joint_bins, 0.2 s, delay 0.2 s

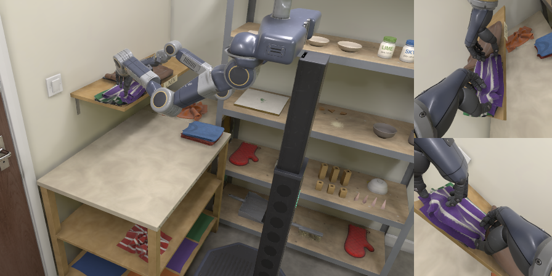R joints -15 43 13 72 -5 -65 -8, 684 -121 1189, 21 0 -98, 97 15 21, 34, tips 15 22 124, 21 71 125, 4 71 125, -13 72 122, -27 74 110. L joints 7 61 -39 50 57 -63 -43, 679 16 1188, 17 -5 -98, -49 86 -13, 36, tips 15 -21 125, 21 -72 125, 4 -72 125, -13 -73 122, -28 -75 109. Torso joints 843. Base. Camera -222 1259 1837, 31 -80 -50, -91 -40 7

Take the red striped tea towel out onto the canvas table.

128 128 128 129 128 128 128 91 128 128 128 128 128 128 128 128 128 128 128 128 128 128 128 131 129 122 129 132 129 130 96 128 128 128 128 128 128 128 128 128 128 128 128 128 128 128 128 128 128 128
